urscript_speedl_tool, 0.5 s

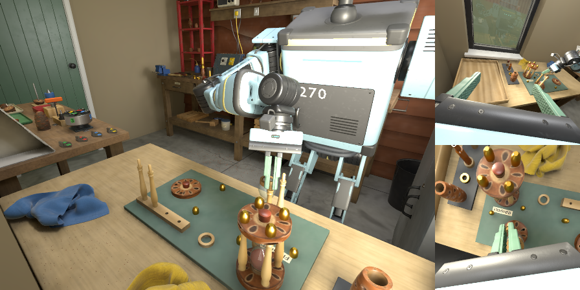R 118 293 444, -9 93 -36, -97 0 23, 6. L 638 84 346, -83 32 -46, -50 -3 87, 110. Base. Camera 1230, 0 40 91, 100 1 0

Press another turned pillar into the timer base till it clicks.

speedl(in_tool([-0.007, -0.001, 0.015, 0.00, 0.00, 0.00]), a=5) # right
rq_move(254) # right
speedl(in_tool([0.000, 0.000, 0.000, 0.00, 0.00, 0.00]), a=5) # left
rq_move(0) # left
set_base([0.000, 0.000, 0.000])
